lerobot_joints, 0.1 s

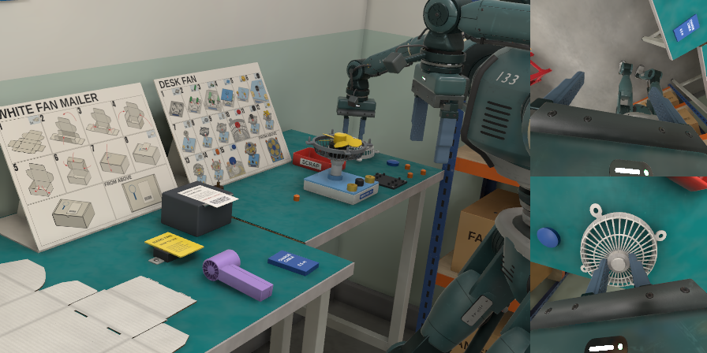R joints 54 100 -93 55 -62 64 48, 177 -762 55, -1 0 -100, 99 -16 -1, 34. L joints -18 125 43 121 -51 89 -130, 329 256 345, 0 0 -100, 0 -100 0, 110. Torso joints 397. Base. Camera 768 1394 679, -14 -93 -33, -99 13 8
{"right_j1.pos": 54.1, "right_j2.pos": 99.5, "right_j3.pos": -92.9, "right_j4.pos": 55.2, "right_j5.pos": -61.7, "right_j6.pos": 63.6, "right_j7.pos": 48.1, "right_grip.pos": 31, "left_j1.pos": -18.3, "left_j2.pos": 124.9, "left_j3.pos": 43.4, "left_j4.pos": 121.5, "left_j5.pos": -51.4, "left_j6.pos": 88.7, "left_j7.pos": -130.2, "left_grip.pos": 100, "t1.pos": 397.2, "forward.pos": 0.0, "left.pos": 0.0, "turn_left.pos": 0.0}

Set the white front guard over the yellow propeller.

{"right_j1.pos": 59.0, "right_j2.pos": 104.2, "right_j3.pos": -88.1, "right_j4.pos": 64.6, "right_j5.pos": -70.8, "right_j6.pos": 68.7, "right_j7.pos": 50.3, "right_grip.pos": 0, "left_j1.pos": -18.2, "left_j2.pos": 124.9, "left_j3.pos": 43.4, "left_j4.pos": 121.4, "left_j5.pos": -51.3, "left_j6.pos": 88.8, "left_j7.pos": -130.3, "left_grip.pos": 100, "t1.pos": 396.1, "forward.pos": 0.0, "left.pos": 0.0, "turn_left.pos": 0.0}
